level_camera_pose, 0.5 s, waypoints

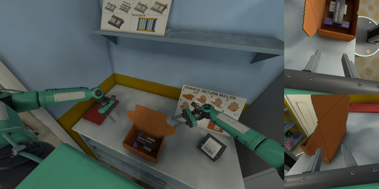R 207 589 394, -91 41 -10, -10 1 99, 45. L -175 596 438, 48 84 -23, -41 -2 -91, 50. Base. Camera 767, 0 66 75, 100 0 0
R552647348409541490490501599045 L456649359548584477459498409050 B500500500

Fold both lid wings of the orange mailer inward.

R552647349 L465643373582543462459498409050
